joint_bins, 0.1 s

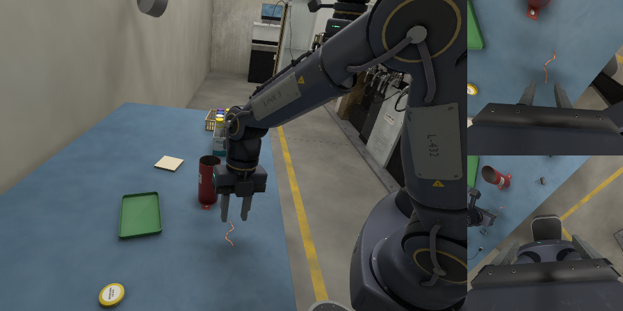R joints -50 24 -8 70 -12 100 42, 377 -2 382, 0 0 -100, 0 -100 0, 110. L joints 0 24 -6 108 -30 53 -22, 418 285 87, -5 10 -99, -60 -80 -5, 37. Torso joints 524. Camera 162 660 504, 51 -70 -50, -77 -63 9

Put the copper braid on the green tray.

128 128 128 128 128 128 128 255 134 127 128 132 133 120 124 93 128
